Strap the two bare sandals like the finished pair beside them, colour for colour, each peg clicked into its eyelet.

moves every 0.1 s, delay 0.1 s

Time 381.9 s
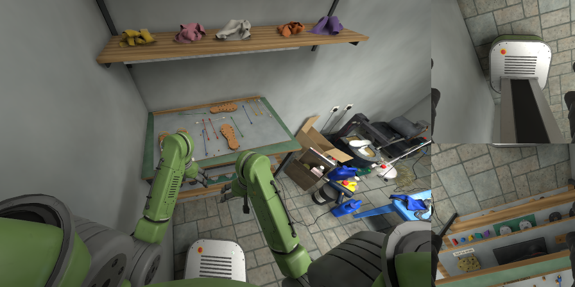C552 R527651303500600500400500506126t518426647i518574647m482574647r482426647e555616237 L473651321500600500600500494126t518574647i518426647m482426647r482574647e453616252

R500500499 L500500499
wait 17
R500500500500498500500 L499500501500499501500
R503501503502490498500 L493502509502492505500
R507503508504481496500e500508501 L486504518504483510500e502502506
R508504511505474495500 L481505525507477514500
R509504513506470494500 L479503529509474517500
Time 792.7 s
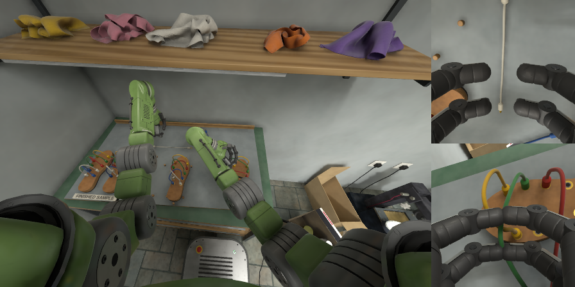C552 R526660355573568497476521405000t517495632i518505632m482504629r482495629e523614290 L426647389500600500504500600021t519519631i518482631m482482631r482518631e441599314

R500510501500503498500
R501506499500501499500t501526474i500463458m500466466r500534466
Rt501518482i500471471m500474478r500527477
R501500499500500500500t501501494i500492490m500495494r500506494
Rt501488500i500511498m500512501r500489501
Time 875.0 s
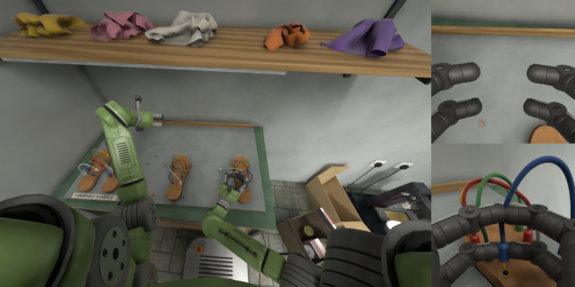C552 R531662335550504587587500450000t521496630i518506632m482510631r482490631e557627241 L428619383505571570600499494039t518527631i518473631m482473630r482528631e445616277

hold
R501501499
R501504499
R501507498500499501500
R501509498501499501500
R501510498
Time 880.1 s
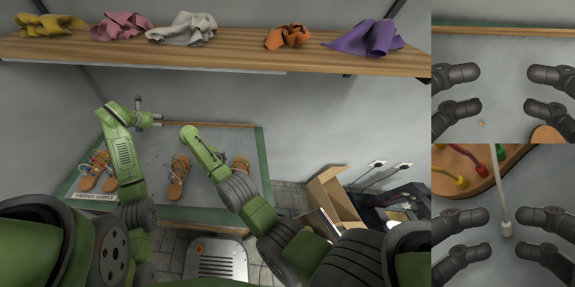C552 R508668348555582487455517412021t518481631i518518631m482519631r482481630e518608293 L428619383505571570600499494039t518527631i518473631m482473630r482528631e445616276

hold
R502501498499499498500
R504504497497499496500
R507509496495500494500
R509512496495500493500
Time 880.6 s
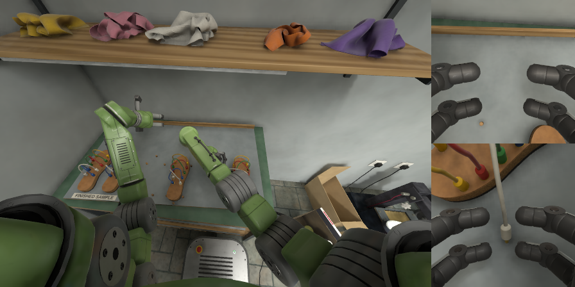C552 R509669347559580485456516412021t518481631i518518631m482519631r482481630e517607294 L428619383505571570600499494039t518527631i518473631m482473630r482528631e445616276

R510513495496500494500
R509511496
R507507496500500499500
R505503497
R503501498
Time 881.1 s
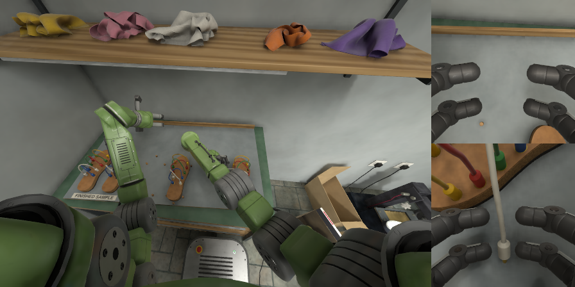C552 R513674345564575482457515411021t518481631i518518631m482519631r482481630e516609296 L428619382505571570600499494039t518527631i518473631m482473630r482528631e445616276

hold
hold
Rt500503500i500497500m500497500r500502501
Rt500505500i500495500m500495500r500504501
Rm500495500r500505500
Rt500504500i500495500m500495500r500505500
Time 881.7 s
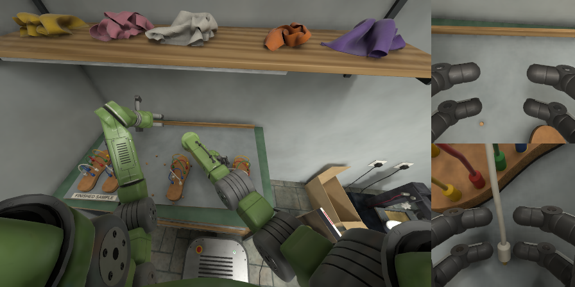C552 R514675346564575482457515411015t518485631i518515631m482516631r482483631e517609295 L428619383505571570600499494039t518527631i518473631m482473630r482528631e445616276

Rt500503500i500495500m500495500r500505500
Rt500503500i500495500m500495500r500505500
Rt500503500i500495500m500500499r500501500
Rt500504499i500495500m500500499r500500499
Rt500504499i500495500
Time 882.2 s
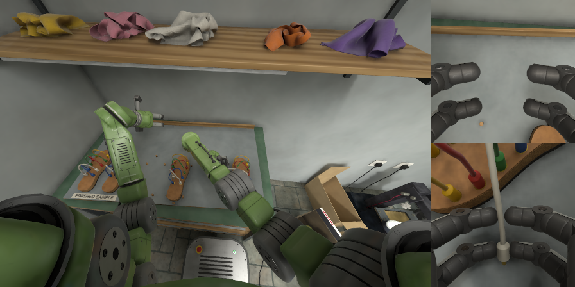C552 R513675346564575482457515411003t518489631i518509631m482513631r482487632e516609295 L428619383505571570600499494039t518527631i518473631m482473630r482528631e445616276

Rt500504500i500495500
Rt500505500i500494500
Rt500506495i500491494m500491495r500509495
Rt500517486i500475479m500476483r500525483
Rt500525476i500465463m500466469r500535469
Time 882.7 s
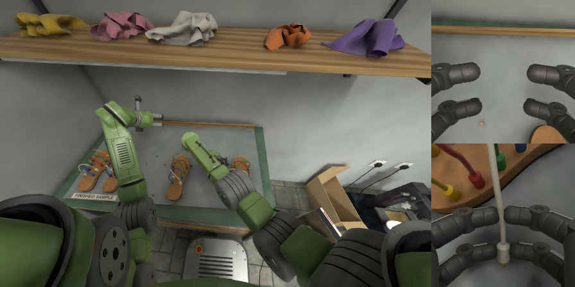C552 R513675346564575482457515411001t518491632i518507632m482512630r482488630e516609295 L428619383505571570600499494039t518527631i518473631m482473630r482528631e445616276

Rt500527475i500464461m500464466r500536466
Rt500526478i500464464m500465467r500534468
Rt501524483i500466470m500465468r500534470
Rt501523485i500466473
hold
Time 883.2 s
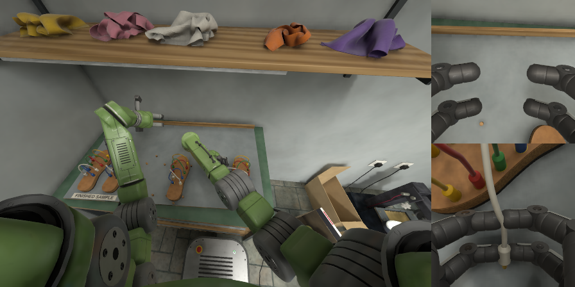C552 R513675346564575482457515411000t518494626i518505626m482511628r482490627e516609295 L428619383505571570600499494039t518527631i518473631m482473630r482528631e445616276

Rt500522482i500467468
Rt500522481
R501499499500499500500
R501494496501496498500t501522479i500468465
R502488493504491497500t501523479
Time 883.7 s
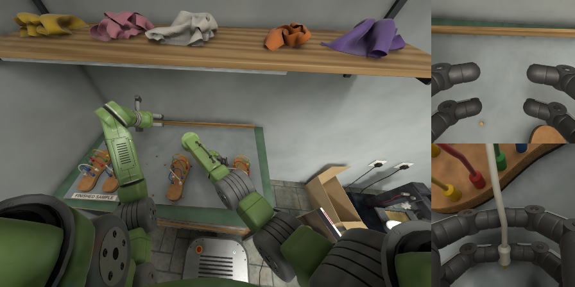C552 R514675346564574482458515410000t518495629i518503629m482511628r482490627e516610295 L428619383505571570600499494039t518527631i518473631m482473630r482528631e445616276

R504481488507483494500
R506475483508477492500
R506472479510473489500i500467465m500464468
R507471479511471486500
R507474480511471484500
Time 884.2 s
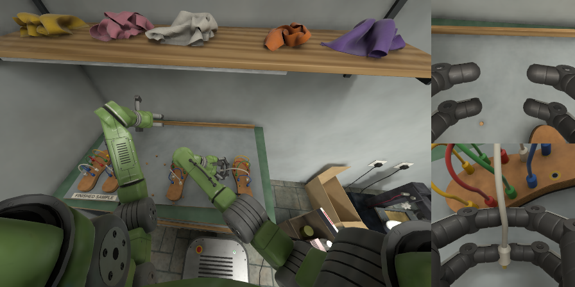C552 R516663340573566518495531405000t519495629i518504629m482511628r482490627e522612277 L428619383505571570600499494039t518527631i518473631m482473630r482528631e445616276

R507478481510472483500
R507483481511473481500
R508485481512473480500e538519462 Le500499500
R508488482512474479500
R509490483511476479500
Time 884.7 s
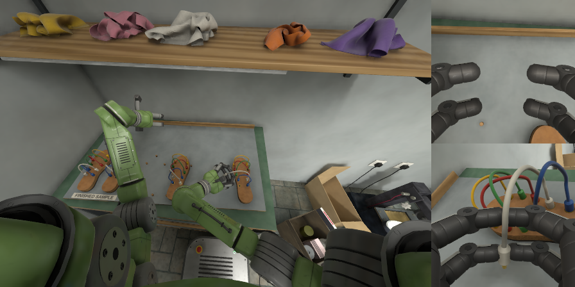C552 R519651332568535565551541424000t519495629i518504629m482511628r482490627e539618253 L428618383505571570600499494039t518527631i518473631m482473630r482528631e445615277

R511493483509479478500
R514497482506481476500
R517502484500486475500
R520507488495492476500
R520514496493497481500
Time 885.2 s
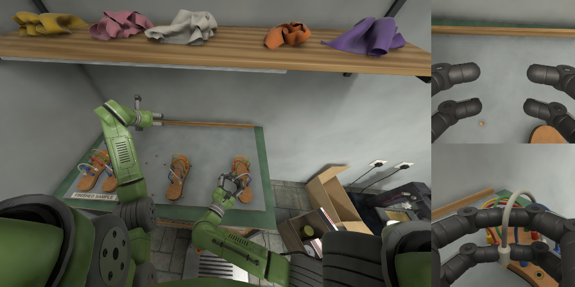C552 R525649325550505586585518450000t519495629i518504629m482511628r482490627e559620242 L428618383505571570600499494039t518527631i518473631m482473630r482528631e445615277

R518521502494499486500
R513523506
R508522508499500498500
R505517507
R503511504
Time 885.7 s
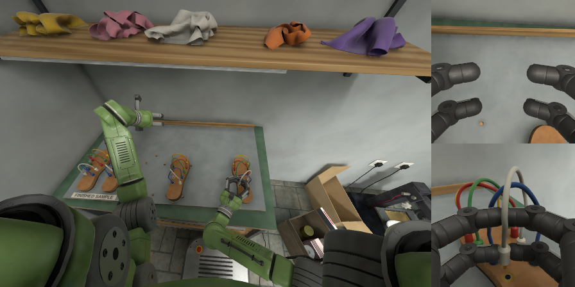C552 R532659327549503587587500451000t519495629i518504629m482511629r482490627e561622240 L428618383505571570600500494039t518527631i518473631m482473630r482528631e445615277

R502505501
hold
hold
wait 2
R500501499
R501503499500500499500
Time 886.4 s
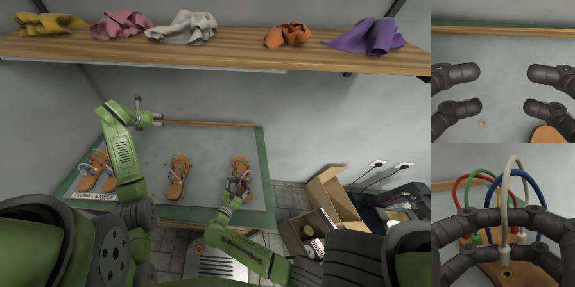C552 R532661328549503587587500451000t519495629i518504629m482511629r482490627e561623240 L428618383505571570600500494039t518527631i518473631m482473630r482528631e445615277

R502506499
R502508499
R501510499499500500500
R501511499
R501511499
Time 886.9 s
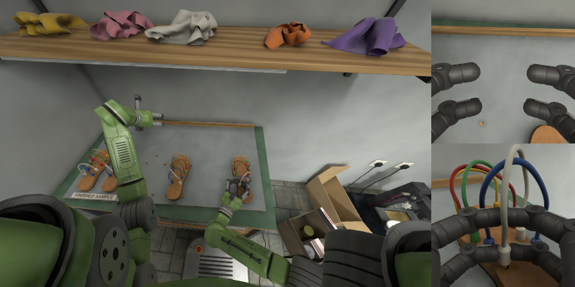C552 R533664328549503587587499451000t519495629i518504629m482511629r482491627e560624240 L428618383505571570600500494039t518527631i518473631m482473630r482528631e445615277

R501511499
R500510499m500464467
R501509499
R501509499
R501509499500500500500m500463466
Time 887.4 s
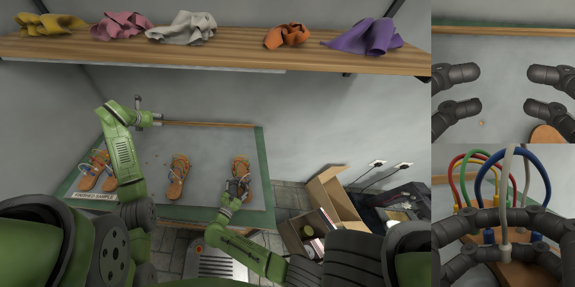C551 R532667328549503587587499451000t519495629i518504629m482512629r482491627e559626242 L428618383505571571600500494039t518527631i518473631m482473630r482528631e445615278

hold
hold
R502504499m500463466r500533471
R501500499t500516486i500475477m500470477r500526481
R501500500t500500496i500495494m500489493r500508496
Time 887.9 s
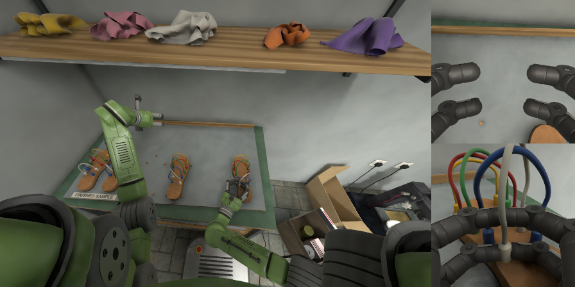C551 R532667328549504587587499451000t519495629i518504629m482511629r482491628e559625241 L428618383505571571600500494039t518527631i518473631m482473630r482528631e445615277

Rt500488502i500513501m500505501r500492503
R501500499t500487502i500516502m500507501r500490503
Ri500518503m500508501r500489503
Rt500495501i500510502m500507501
Ri500503500m500505500r500498500
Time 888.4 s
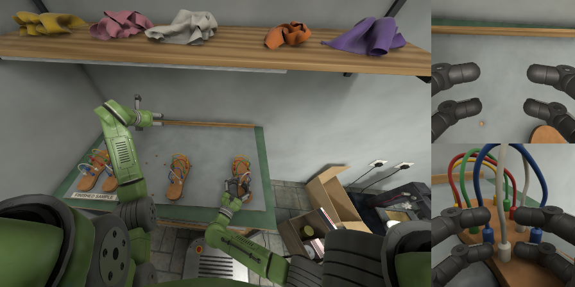C552 R533667328549504587587499451021t519482631i518519631m482518631r482481631e560625241 L428618383505571570600500494039t518527631i518473631m482473630r482528631e445615277

Ri500499500r500501500
hold
hold
R499499496i500499500m500499500
R496497492
R493493486m500498500
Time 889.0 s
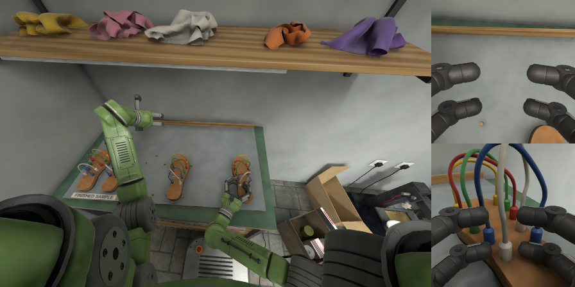C552 R532667327549504587587499451022t519481631i518519631m482521631r482481631e560625241 L428618383505571570600500494039t518527631i518473631m482473630r482528631e445615277

R490487481m500498500
R489478478
R488468479499500500500t499498500i500503500m500502500r500497500e510491501
R490457485494498503500t499492500i500508500m500508500r500492500e520491497
R493450492489496506500t500487501i500514501m500513501r500486501e526493494
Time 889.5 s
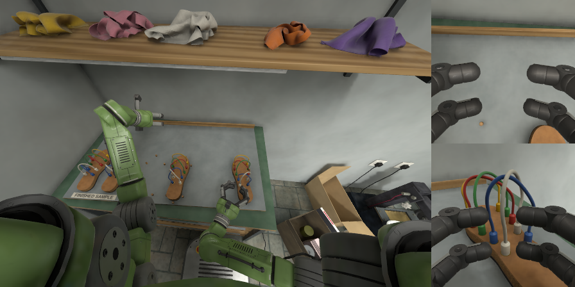C552 R527656318548505588588499452024t518480631i518520631m482520631r482480631e563622241 L428618383505571570600499494039t518527631i518473631m482473630r482528631e445615277

R497453503484495509500t500485506i500517508m500517508r500483508
R500461513481494512500t500485512i500518514m500517514r500482514
R503469524482497512500t500489512
R505477533486501509500m500506507
R506484534492505504500
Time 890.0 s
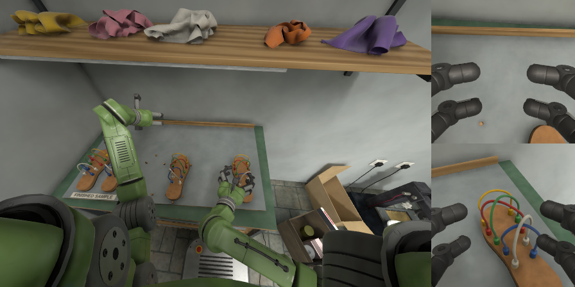C552 R526636324537539584591502459068t518459643i518543644m482542644r482457644e571620236 L428617383505571570600500494039t518527631i518473631m482473630r482528631e444614277

R506491528498507499500
R504496517501506497500
R502498507t500499500
R501499500501501500500
hold
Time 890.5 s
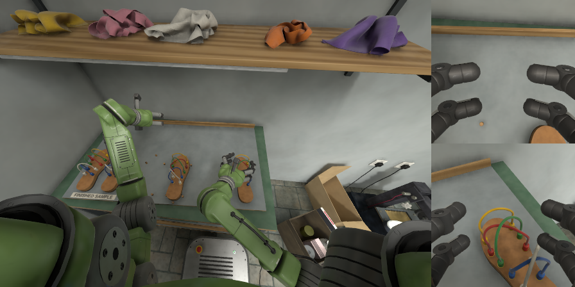C552 R528633334544542579587499451069t518458645i518543645m482543645r482457645e560621238 L428617383505571570600499494039t518527631i518473631m482473630r482528631e445614277

hold
hold
hold
hold
R500500499
hold
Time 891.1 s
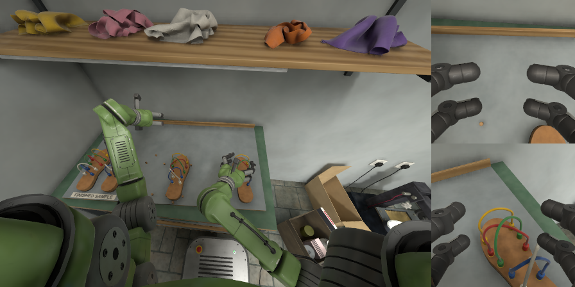C552 R528633334544542579587500451070t518457645i518543645m482543645r482457645e560621238 L428617383505571570600499494039t518527631i518473631m482473630r482528631e445614277

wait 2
R488488505500495500500 Le501496497
R476477510500490500500
R469471513500487500500
R468471513500487500500
R468469514500487501500
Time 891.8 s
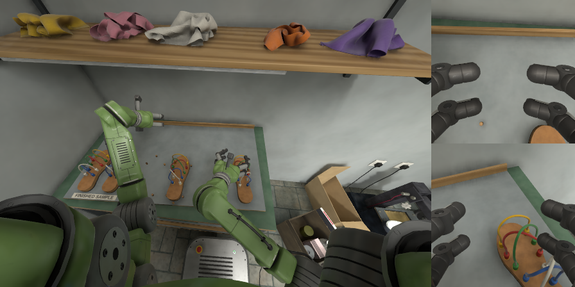C552 R520628338535542583592499461070t518457645i518543645m482543645r482457645e557621241 L428619383505571570600500494039t518527631i518473631m482473630r482528631e445615276

R471473512500487501500
R483483506
R494493501501497500500
R500498499501499500500
hold
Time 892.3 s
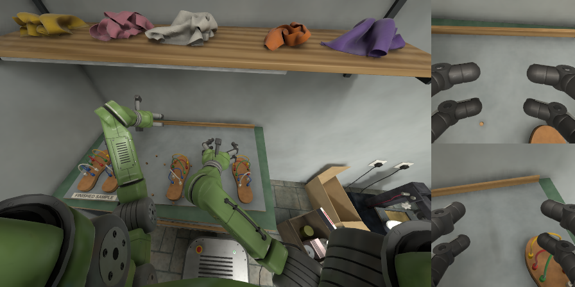C552 R508617343522542588597500476070t518457645i518543645m482543645r482457645e552619245 L428619383505571570600499494039t518527631i518473631m482473630r482528631e445615276

hold
hold
hold
hold
hold
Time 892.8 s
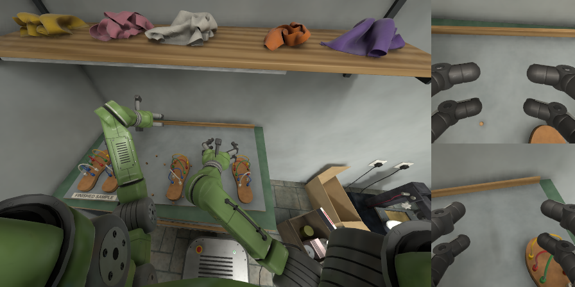C552 R508617343521542588597500477070t518457645i518543645m482543645r482457645e552619245 L428619383505571570600499494039t518527631i518473631m482473630r482528631e445615276

hold
hold
hold
hold
hold
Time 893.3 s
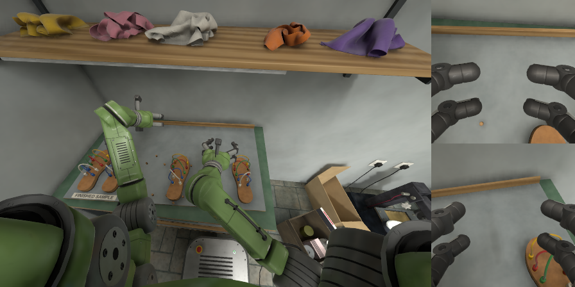C552 R508617343521542588597500477070t518457645i518543645m482543645r482457645e552619245 L428619383505571570600499494039t518527631i518473631m482473630r482528631e445615276

done
